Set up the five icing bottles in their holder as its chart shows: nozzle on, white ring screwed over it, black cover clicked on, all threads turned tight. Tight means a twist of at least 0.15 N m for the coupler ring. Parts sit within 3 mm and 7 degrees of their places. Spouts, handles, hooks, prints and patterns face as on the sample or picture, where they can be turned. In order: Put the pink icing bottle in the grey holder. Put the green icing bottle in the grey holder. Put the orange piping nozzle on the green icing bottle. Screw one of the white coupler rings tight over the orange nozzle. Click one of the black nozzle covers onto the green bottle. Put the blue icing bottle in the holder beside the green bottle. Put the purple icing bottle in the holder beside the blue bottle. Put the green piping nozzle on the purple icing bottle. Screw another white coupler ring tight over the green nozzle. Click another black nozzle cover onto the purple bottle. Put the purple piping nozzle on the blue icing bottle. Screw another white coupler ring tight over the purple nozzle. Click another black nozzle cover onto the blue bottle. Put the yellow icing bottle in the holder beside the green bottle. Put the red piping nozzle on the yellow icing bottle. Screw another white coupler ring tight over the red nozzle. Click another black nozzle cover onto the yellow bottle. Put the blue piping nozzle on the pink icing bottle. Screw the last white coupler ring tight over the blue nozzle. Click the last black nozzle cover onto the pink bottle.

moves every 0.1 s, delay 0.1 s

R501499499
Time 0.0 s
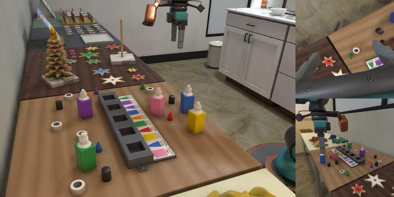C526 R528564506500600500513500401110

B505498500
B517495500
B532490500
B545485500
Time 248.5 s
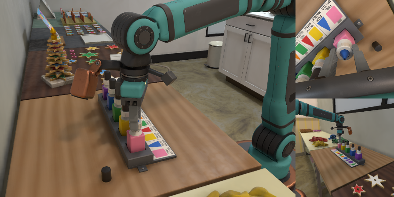C526 R491587388500600499477500403032

R501500501500566500500
R501500501500566500500
R501500501500566500500
R501500501501565500500
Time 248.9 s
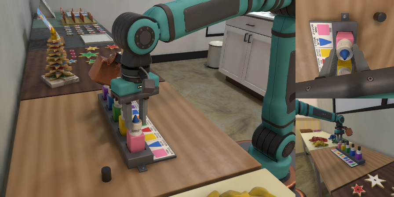C526 R491587388500600499412500452032

R501500501500565500500
R501500501500565499500
R501500501500564499500
R501501501500559499500
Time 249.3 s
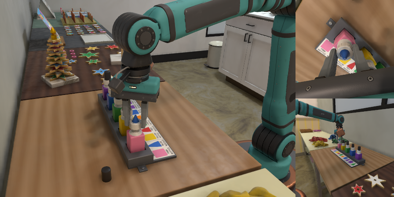C526 R491588388500600500405500532032

R501500501500547500500
R501500501500515500500
R501500501500482500515
R501500501500455500500
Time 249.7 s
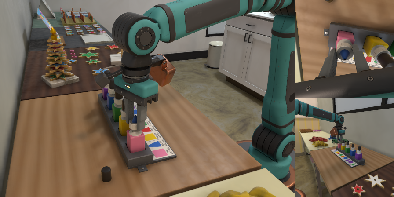C526 R491588388499600500428500569032

R501500501500442500500
R501498501500436500500
R501498501500435500500
R501498501500435500500
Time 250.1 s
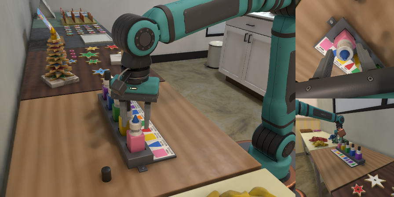C526 R491588388500600500400500504047

R501498501500435500500
R501498501500435500500
R501498501500435500500
R501499501499435500500
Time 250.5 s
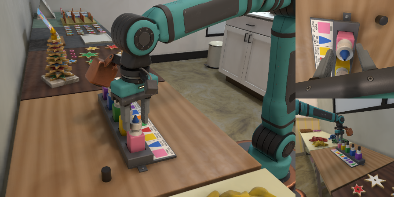C526 R491588388501600500430501428047

R501499501499435500500
R501499501499435500500
R501498501499435501500
R500498501499435500500
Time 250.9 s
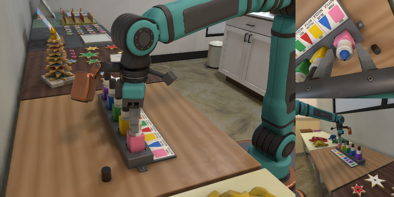C526 R491588388501600500506500400047

R500498501500435500500
R500498501500435500500
R501498501500436500500
R501498502499436500500
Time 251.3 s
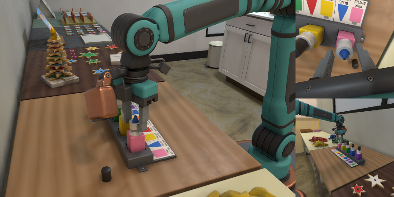C526 R491588388500600501578500438047

R501499501499435500500
R501499501500435500500
R501498501500435500500
R501498501500435500500
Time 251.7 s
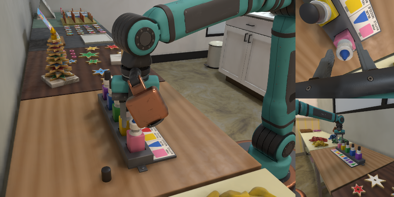C526 R491588388500600500599500516047

R500498501500435499500
R501499501500435499500
R500499501500436500500
R501498501500436500500
